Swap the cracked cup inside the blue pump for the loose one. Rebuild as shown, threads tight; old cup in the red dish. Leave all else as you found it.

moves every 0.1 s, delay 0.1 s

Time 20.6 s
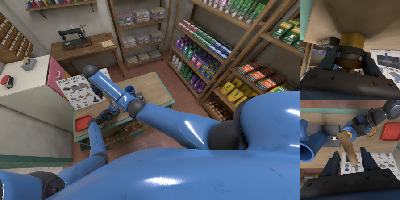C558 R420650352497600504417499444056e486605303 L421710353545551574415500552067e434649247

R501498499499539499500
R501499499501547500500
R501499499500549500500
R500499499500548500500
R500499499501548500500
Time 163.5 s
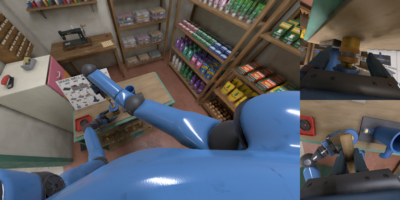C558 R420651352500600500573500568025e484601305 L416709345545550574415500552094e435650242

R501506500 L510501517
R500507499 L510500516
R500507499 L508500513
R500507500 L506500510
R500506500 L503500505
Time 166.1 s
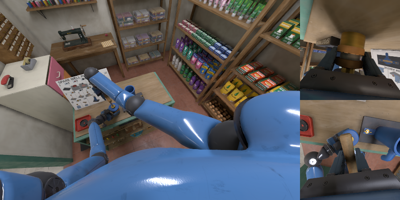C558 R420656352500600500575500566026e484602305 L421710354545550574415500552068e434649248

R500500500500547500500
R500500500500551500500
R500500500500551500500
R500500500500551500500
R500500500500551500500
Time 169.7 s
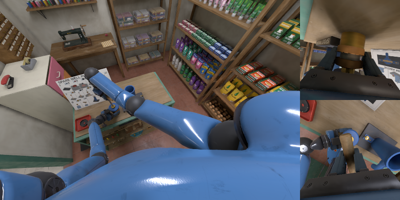C558 R420657352500600500544500590025e484602305 L421710354546550574415500552067e434649248

hold
hold
hold
R499496500500498500500
R499490500500494500500
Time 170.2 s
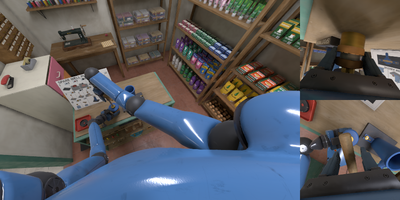C558 R420657352500600500544500590056e485602304 L421710354545550574415500552067e434649248

R500485500500490500500
R500485500500485500500
R500488500500475500500
R500494500500461500500
R500498500500452500500
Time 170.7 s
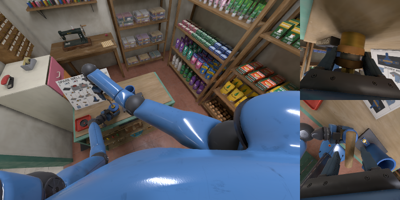C558 R420650352500600500511500599056e484601305 L421710354545550574415500552067e434649248

R500500500500450500500
R500500500500450500500
R500500500500449500500
R500500500500449500500
R500500500500449500500
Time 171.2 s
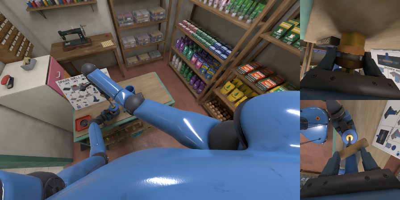C558 R420650352500600500424500565056e484601305 L421710354545550574415500552067e434649248

R500500500500449500500
R500499500500449500500
R500499500500449500500
R500500499500449500500
R501500499500449500500
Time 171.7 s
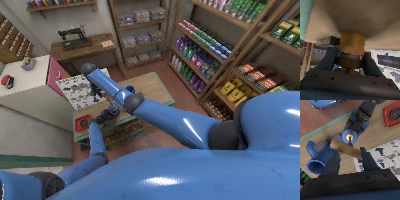C558 R420650352500600500404500473056e484601305 L421710354545550574415500552067e434649248

R501500500500448500500
R500500500500448500500
R500500500500449500500
R500500500500449500500
R500500500500449500500
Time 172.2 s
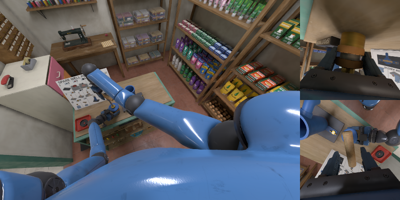C558 R420650352500600500470500405056e484601305 L421710354546550574415500552067e434649248

R500499500500449500500
R500499500501449500500
R500500500501450500500
R500500500500450500500
R500500500500449500500
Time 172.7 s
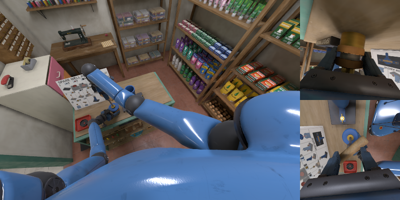C558 R420650352500600500562500421056e484601305 L421710354546550574415500552067e434649248

R500500500500449500500
R500500500500449500500
R500499500500449500500
R500499500500449500500
R500500500500449500500
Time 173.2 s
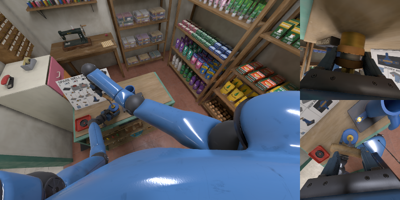C558 R420650352500600500600500508056e484600305 L421710354546550574415500552067e434649248

R500504500500456500500
R500509500500470500500
R500514500500481500500
R501515500500488500500
R501511500500505500460
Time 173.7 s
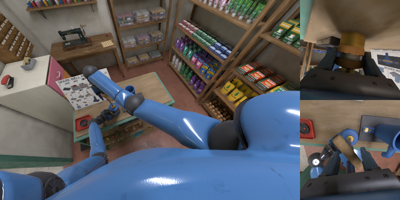C558 R420654352500600500576500565056e484601305 L421710354546550574415500552067e434649248

R500505500500530500460
R500501500500546500460
R500500500500551500500
R500500500500551500460
R500500500501551500490
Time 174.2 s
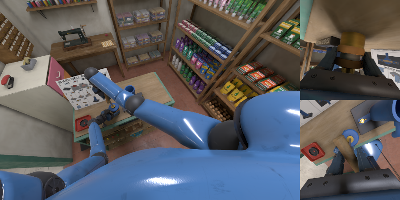C558 R420657352500600500600500503029e484601305 L421710354546550574415500552067e434649248

R500500500501552500490
R500500500500552500490
R500500500500551500490
R500500500500551500490
R500500500500552500490
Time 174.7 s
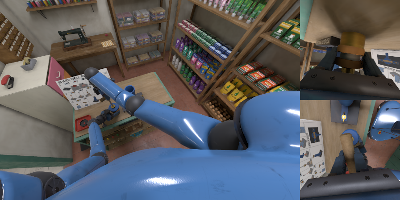C558 R420657352500600500558500418025e484602305 L421710354546550574415500552067e434649248

R500500500500552500490
R500500501500551500490
R500500501500551500500
R500500501500552500500
R500500500500552500500
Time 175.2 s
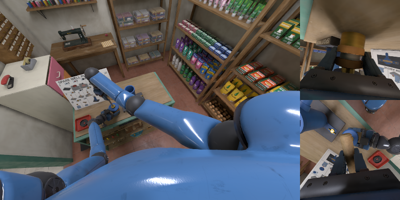C558 R420657352500600500463500407025e484602305 L421710354546550574415501552067e434649248

R500500500500551500500
R500499500500551500500
R500499501500551500500
R500499501500551500500
R500499501500552500500
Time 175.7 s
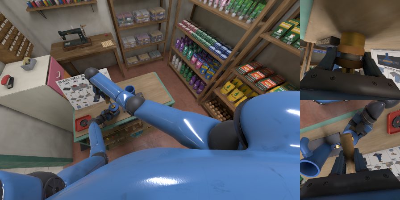C558 R420657352500600500402500479025e485602305 L421710354546550574415501552067e434649248

R500499500500552500500
R500499500500552500500
R500499500500551500500
R500499500500551500500
R500499500500551500500
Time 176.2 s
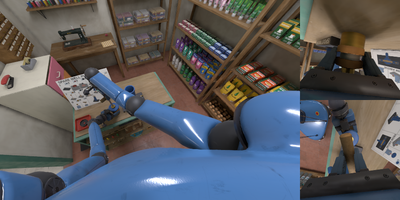C558 R420657352500600500429500570025e485602304 L421710354546550574415501552067e434649248

R500499500500551500500
R500499501500552500500
R500499501500552500500
R501499500500552500500
R501499500500539500500
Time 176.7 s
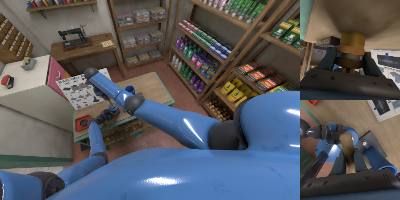C558 R420657352500600500519500598025e484601305 L421710354546550574415501552067e434649248

R500499500500518500500
R500499500500505500500
hold
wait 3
R501499501
hold
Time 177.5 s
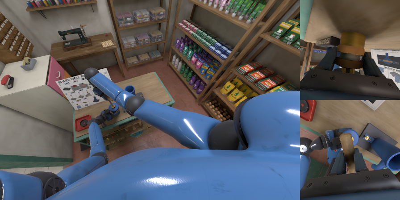C558 R420657352500600500544500590025e484602304 L421710354546550574415500552067e434649248

hold
hold
R500499501500500500531
hold
hold
hold
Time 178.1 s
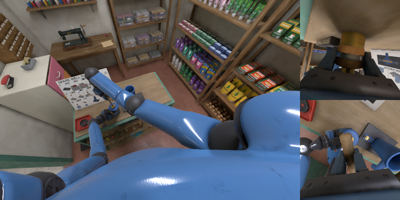C558 R420657352500600500544500590025e484601305 L421710354546550574415501552067e434649248

hold
R500500499
R500496499500498500500
R500490499500494500500
R500486500500489500500
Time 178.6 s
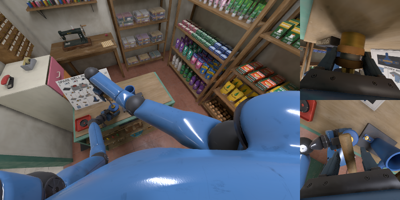C558 R420656352500600500543500590056e484601305 L421710354546550574415500552067e434649248

R501485500500485500500
R500488500500476500500
R500495500500461500500
R500499500500452500500
R500500500500449500500
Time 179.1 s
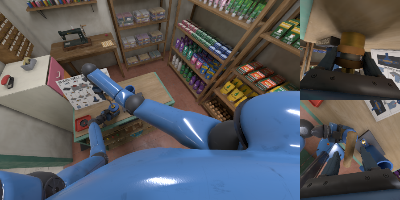C558 R420650352500600500502500600056e484601305 L421710354546550574415500552067e434649248

R500499500500449500500
R500499500500449500500
R501500500500449500500
R501500500500449500500
R500500500500449500500
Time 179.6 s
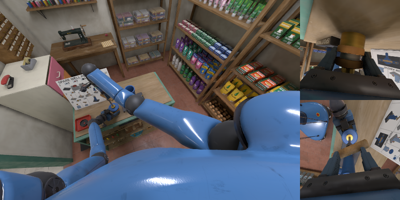C558 R420650352500600500418500557056e484601305 L421710354546550574415500552067e434649248

R500500500500449500500
R500500500500449500500
R500500500500449500500
R500499500500449500500
R500499500500449500500
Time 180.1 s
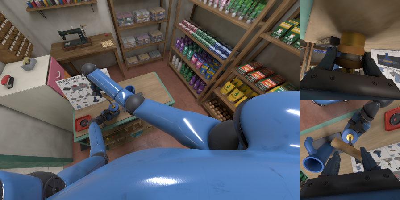C558 R420650352500600500407500464056e484601305 L421710354546550574415500552067e434649248

R500500500500449500500
R501500500500449500500
R501499500500449500500
R500500500500449500500
R500500500500449500500
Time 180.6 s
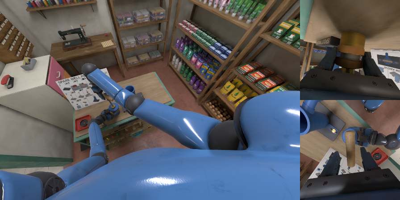C558 R420650352500600500478500402056e484601305 L421710354546550574415500552067e434649248

R500500500500449500500
R500500500500449500500
R500499500500449500500
R500499500500449500500
R500500500500449500500
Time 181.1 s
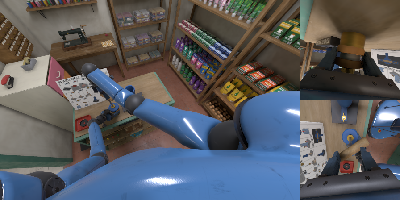C558 R420650352500600500569500428056e484600305 L421710354546550574415500552067e434649248

R500500500500449500500
R501500500500449501500
R501500500500449501500
R501500500500449500500
R500503500500456500500
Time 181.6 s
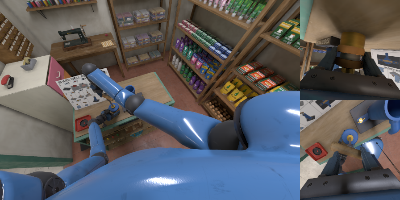C558 R420650352500600500598500517056e484601305 L421710354546550574415500552067e434649248

R500509500500470500500
R500514500500481500500
R500515500500488500500
R500511500500505500460
R500505500500530500460
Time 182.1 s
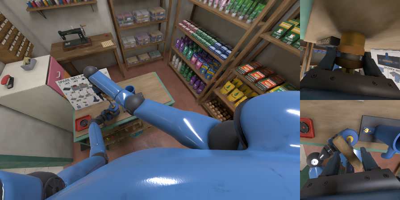C558 R420655352500600500575500566056e484601305 L421710354545550574415500552067e434649248

R500501500501546500460
R500500500501551500500
R501500500500551500500
R501500500500551500460
R500500500500552500471
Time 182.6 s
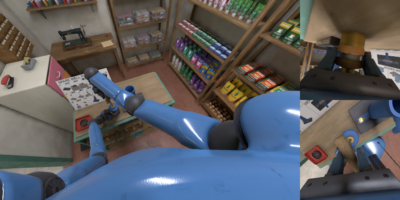C558 R420657352500600500600500493029e484601305 L421710354546550574415500552067e434649248

R500500501500552500500
R500500501500552500500
R500500501500551500500
R500500501501552500500
R500500500501552500500
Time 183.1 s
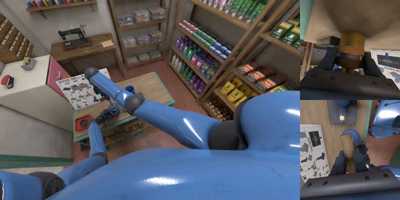C558 R420657352500600499549499413025e484601305 L421710354546550574415501552067e434649248

R500500501501551500500
R500500501501551500500
R500500501501552500500
R500500501501552500500
R500500501501551500500
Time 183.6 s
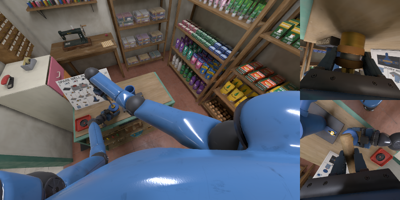C558 R420657352500600499454500411025e484602305 L421710354546550574415501552067e434649248

R500500502501551500500
R500500502501552500500
R500500502501552500500
R500500502501551500500
R500500501501551499500
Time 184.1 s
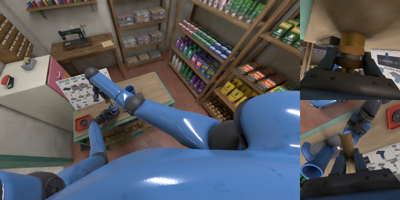C558 R420657352500600499401500489025e484602305 L421710354546550574415501552067e434649248

R501500501500552499500
R501500501500552500500
R501500501500552500500
R501500501500551499500
R501500501500551499500
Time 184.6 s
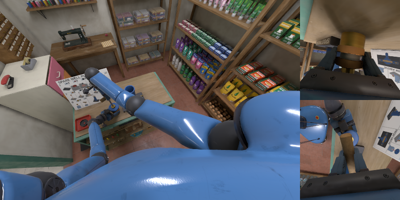C558 R420657352499600500436500577025e485602305 L421710354545550574415500552067e434649248

R501500501500551499500
R501500501500551499500
R501500500500552499500
R501500500500540500500
R501500500500519500500
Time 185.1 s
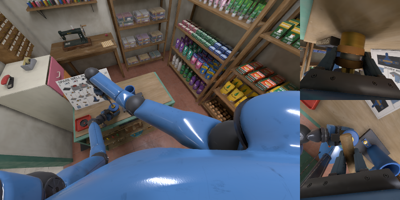C558 R420657352500600500529500596025e484601305 L421710354545550574415500552067e434649248

hold
hold
R501500501500500500531
hold
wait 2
R500500500
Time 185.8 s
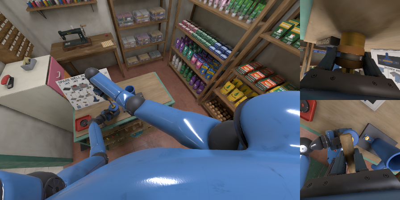C558 R420657353500600500544500590030e485602305 L421710354546550574415500552067e434649248

hold
R500498499
R500493499500496500500
R500488500500492500500
R500485500500487500500
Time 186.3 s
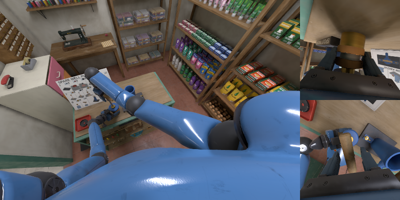C558 R420656352500600500542500591056e485602305 L421710354546550574415500552067e434649248

R500485500500481500500
R500491500500468499500
R500497500500456500500
R500500500500450500500
R501500500500449500500
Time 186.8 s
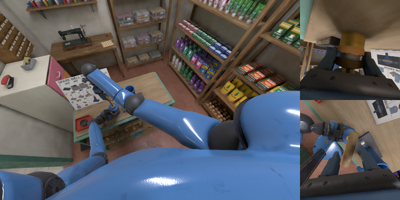C558 R420650352500600500492500600056e484601305 L421710354546550574415500552067e434649248

R500499500500449500500
R500500500500449500500
R500500500500449500500
R501500500500448500500
R501500500500449500500
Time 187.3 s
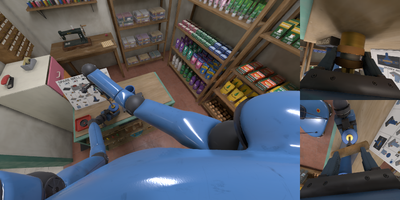C558 R420650352500600500413500549056e484601305 L421710354546550574415500552067e434649248

R500500500500449500500
R500500500500449500500
R500499500500449500500
R501500500500448500500
R501500500500452500500
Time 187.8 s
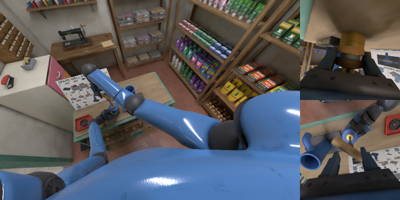C558 R420650352500600500411500454056e484601305 L421710354545550574415500552067e434649248

R501500500503470503500
R501500500505488508500
R502501499507495511500
R503500499508497514500
R503501499509497515500
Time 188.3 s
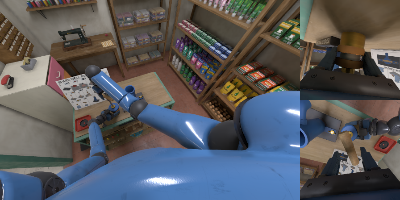C558 R421650352489599506444499417056e489611302 L421710354546550574415500552067e434649248

R503501499509496514500
R502500499509496514500 L500501501
R502500499509496515500 L500503501
R502501499508496515500 L500504501
R502501500508496514500 L500506501
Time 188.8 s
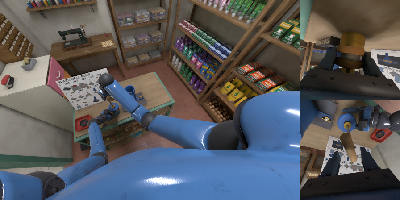C558 R422650352461590521451499413056e503629294 L421710354546550574415500552067e434649249

R502500500507497512500
R501501501506498510500
R500501502503498506500
R499501502
R498501502500500500500
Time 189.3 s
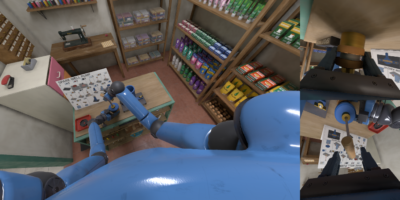C558 R423650351442577528456500410056e512638288 L421710354546550574415500552067e433649249

R498501501
R498501501
R496504503
R494507504
R491509505
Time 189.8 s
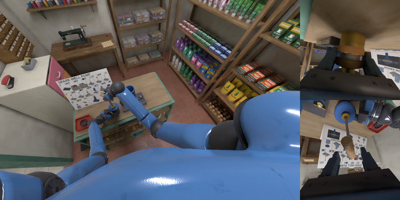C558 R422651352442577528456500410056e512638288 L421710354546550574415500552067e433649249

R490511505500500500460
R491510505500500500460
R493508504500500500460
R495504503
R498502502500500500464
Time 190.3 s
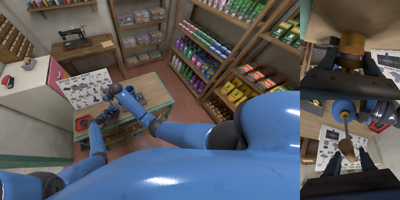C558 R418656353442576529456500410042e510637289 L421710354546549574415500552067e433649249

hold
R499501501500500500490
R499501501500500500490
R499501501500500500490
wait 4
R499501501500505500500
R499500502500510500500
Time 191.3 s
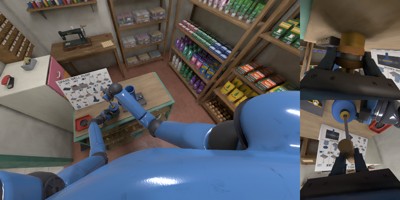C558 R418656353442576529455500411025e510636289 L421710354546549574415500552067e433649249

R499500502500513500500
R499500502500514500500
R499500502500514500500
R499500502500514500500
R499500502500514500500
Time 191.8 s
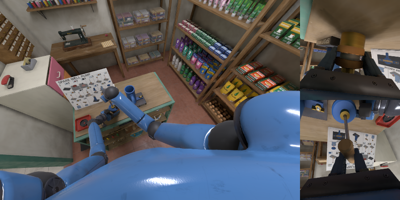C558 R418656354450576541436500423025e509637286 L421710354546549574415500553067e433649249

R499500502500514500500
R499500502500515500500 L500506501
R499500502500514500500 L500506501499499501500
R499500502500509500500
hold
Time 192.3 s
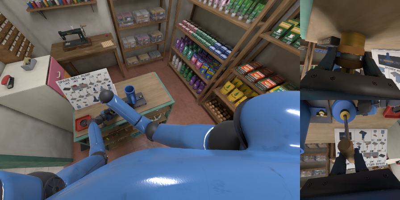C558 R418656354460577551422501438025e506636284 L421710354548549573416501554067e433649250

hold
L500506502499497501527
hold
hold
hold
hold
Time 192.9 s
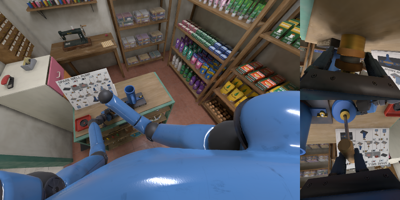C558 R419656354462577552420500440025e506636284 L421711354547550573415501553090e433649249

hold
L499499498
L496499493
L491499486
L484497475
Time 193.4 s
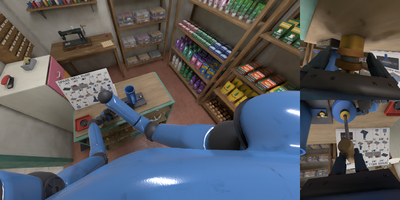C558 R418656354462577552420500441025e505636284 L420711352546550574415500552094e433649248

L480492467500500501500
R500495500 L484479471498501502500
R500489500 L491466481497502502500
R500475500500499501500 L498456492496503502500
R499459500500498501500 L504451498496503503500
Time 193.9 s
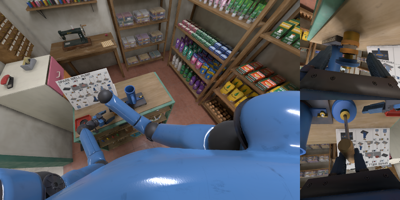C558 R419655353463577551420501440025e506635283 L413700338545554571416500554094e438651238

R500443498501498501500 L506448500496503503500
R502437497502497501500 L506448500496503503500
R501436497502497502500 L505448500496503503500
R501439498501497502500 L506449500495503503500
R501439500501497501500 L506448501495503503500
